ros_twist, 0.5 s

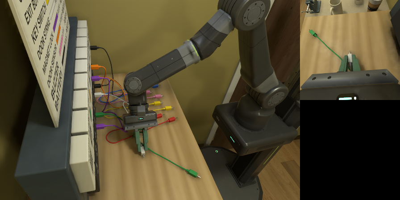R 610 86 26, 3 58 -81, 100 -5 0, 13. Camera 746 486 643, -26 -69 -68, -96 29 7

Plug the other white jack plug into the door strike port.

twist: {linear: {x: -0.130, y: 0.001, z: 0.143}, angular: {x: 0.01, y: 0.01, z: -0.09}}
gripper: {position: 0.000}
